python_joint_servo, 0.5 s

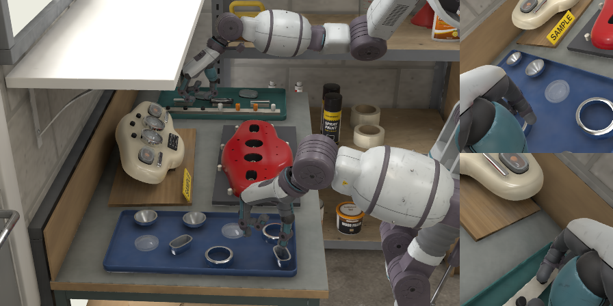R joints 26 36 -9 94 48 -65 -16, 677 -369 46, -1 0 -100, 91 42 -1, 14, tips 24 33 134, 26 80 136, 9 54 93. L joints -7 36 14 122 50 -67 -17, 457 386 68, 0 0 -100, -90 43 0, 41, tips 21 -16 154, 21 -99 155, 8 -54 93. Torso joints 539. Base. Camera 451 1592 925, 6 -88 -48, -100 -6 -1
right.servo_j([0.447, 0.631, -0.151, 1.644, 0.836, -1.133, -0.286])
right.gripper.move(0.014)
right.move_thumb(0.024, 0.033, 0.134)
right.move_index(0.026, 0.080, 0.136)
right.move_middle(0.009, 0.054, 0.093)
left.servo_j([-0.126, 0.626, 0.236, 2.131, 0.865, -1.171, -0.305])
left.gripper.move(0.041)
left.move_thumb(0.021, -0.016, 0.154)
left.move_index(0.021, -0.099, 0.155)
left.move_middle(0.008, -0.054, 0.093)
torso.move(0.539)
base.move(0.000, 0.000, 0.000)

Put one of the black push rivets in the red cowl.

right.servo_j([0.432, 0.657, -0.147, 1.653, 0.886, -1.126, -0.349])
right.gripper.move(0.010)
right.move_thumb(0.024, 0.036, 0.133)
right.move_index(0.026, 0.078, 0.135)
right.move_middle(0.008, 0.054, 0.092)
left.gripper.move(0.042)
left.move_thumb(0.022, -0.015, 0.153)
left.move_index(0.021, -0.100, 0.155)
left.move_middle(0.008, -0.054, 0.094)
